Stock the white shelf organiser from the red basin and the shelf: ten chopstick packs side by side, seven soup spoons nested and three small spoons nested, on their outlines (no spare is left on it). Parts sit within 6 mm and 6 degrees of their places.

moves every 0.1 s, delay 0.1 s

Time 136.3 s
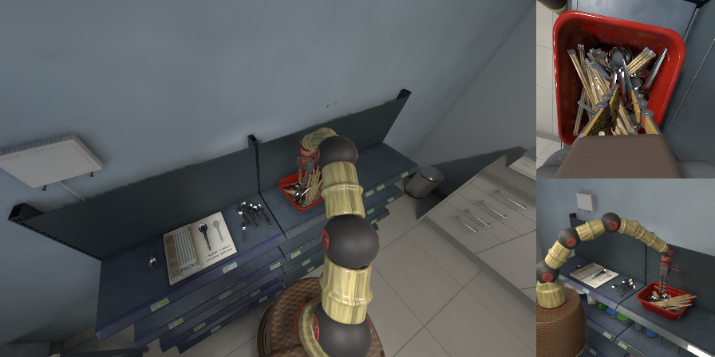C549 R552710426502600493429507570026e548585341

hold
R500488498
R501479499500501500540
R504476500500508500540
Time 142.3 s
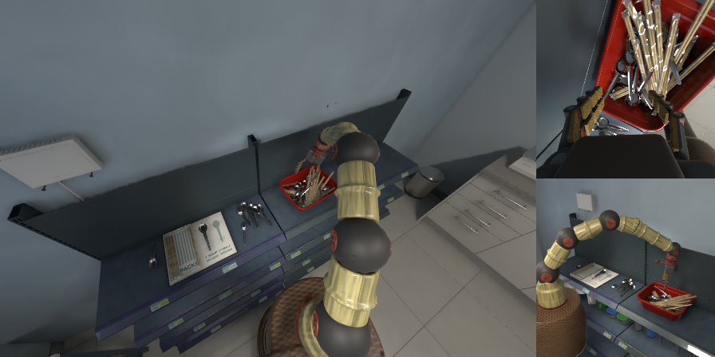C549 R553699428472596500576522439082e559580337

R487516500497528513460
R489514500497525512460
R490513500497522511466
R490513500499514507500
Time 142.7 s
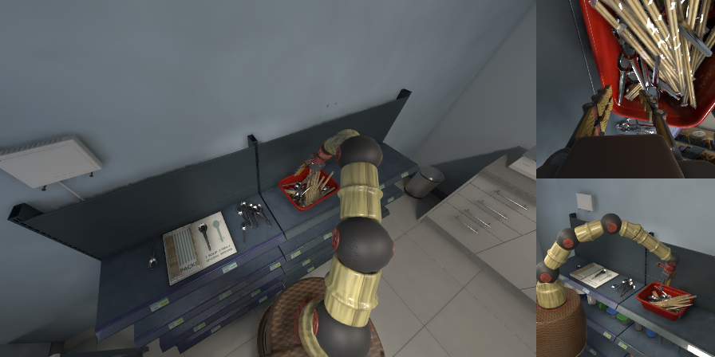C549 R548706429457590509542529414046e562583337

R490514500500507503500
R489514500500502501500
R490513500
R494508500
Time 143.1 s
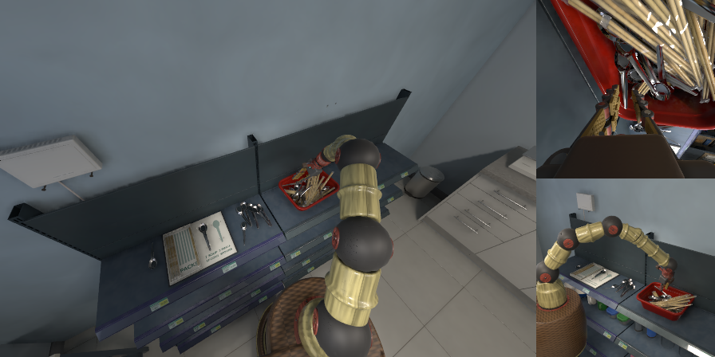C549 R544713430454588513532530410026e562587340

hold
hold
hold
R498505500499500499500
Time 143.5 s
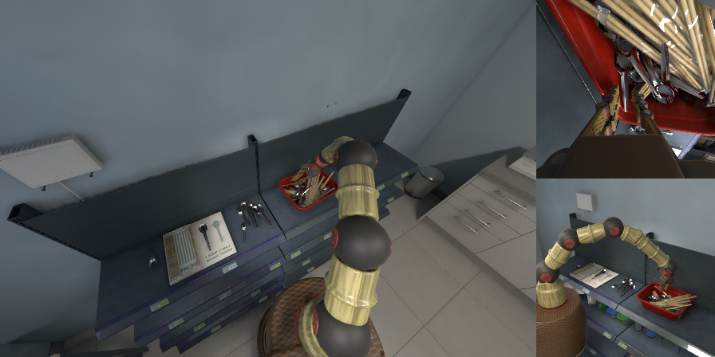C549 R544714429453588513532530410026e562587339

R496513503498499498500
R494518504
R492516504
R493512501500500500500
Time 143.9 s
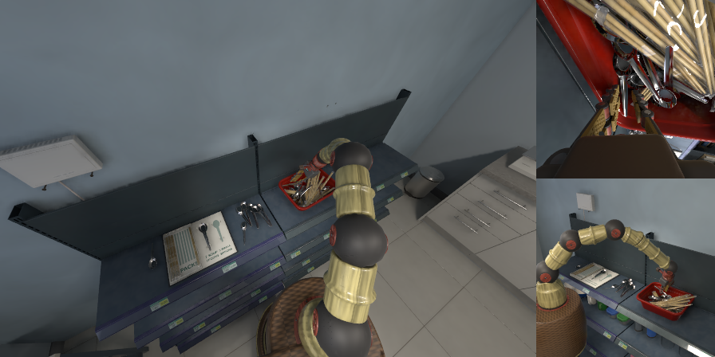C549 R542720431455589510533528410026e560593343

R495507499
R497503498
hold
hold
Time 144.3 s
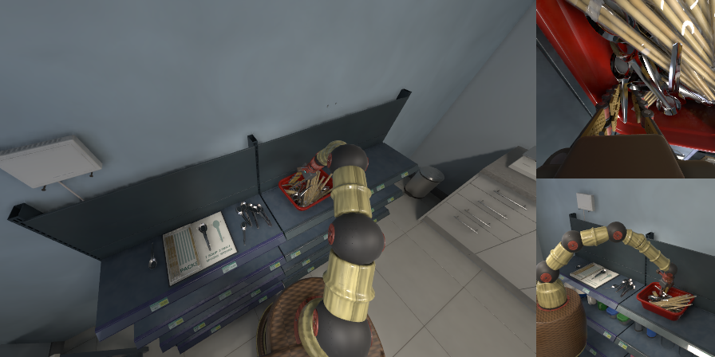C549 R541723432455589510533528410025e560594344

R498499499500500500484
hold
hold
R499499498
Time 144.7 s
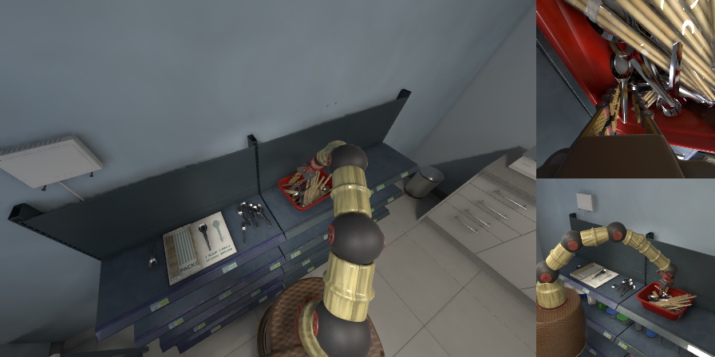C549 R541724432455589510533527410025e560594344

hold
hold
hold
hold
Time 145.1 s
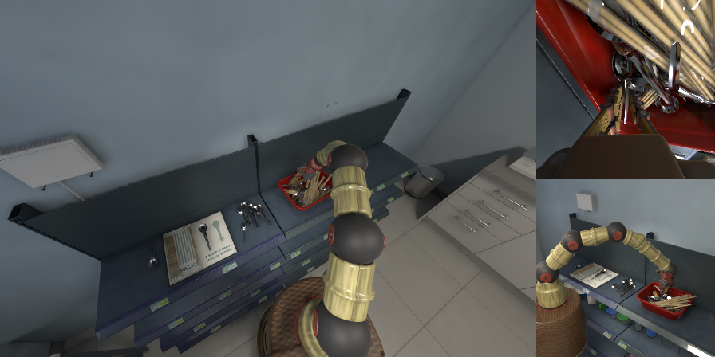C549 R541723432455589510533528410014e560594344

R499499499500500500495
hold
hold
hold
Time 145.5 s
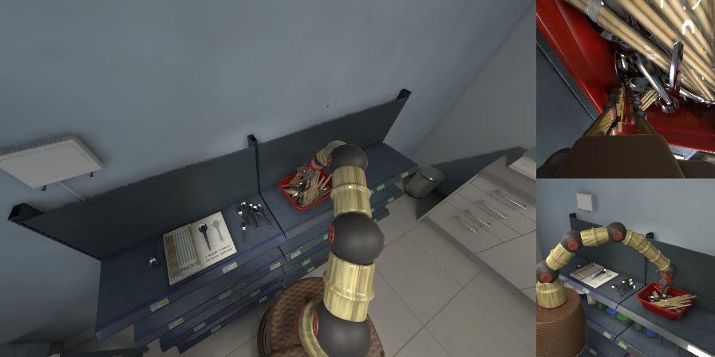C549 R541724432455589510533527410007e560595344

R499498498
hold
hold
hold
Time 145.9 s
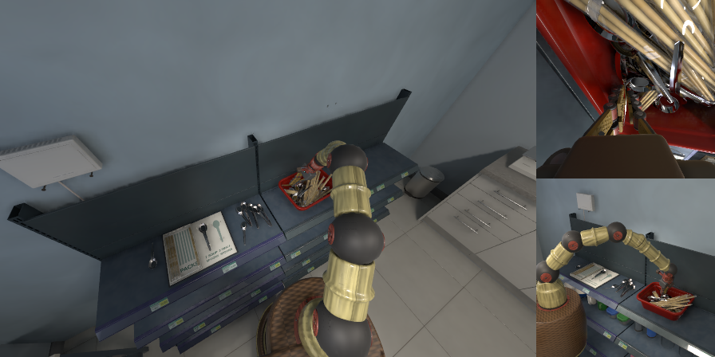C549 R541724432455589510533527410006e560594344

R499498499500500500519
hold
hold
hold
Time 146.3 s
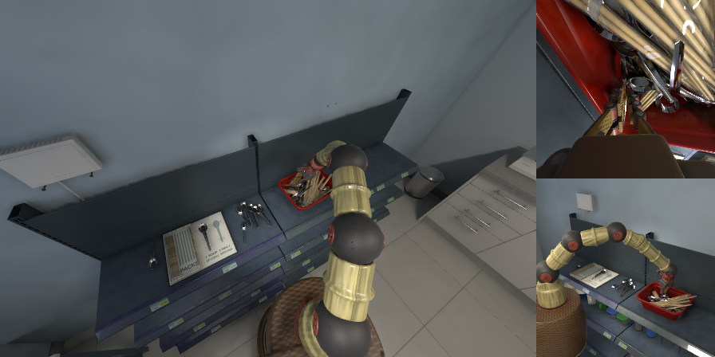C549 R541724432455589510533527410006e560595344

hold
hold
hold
hold
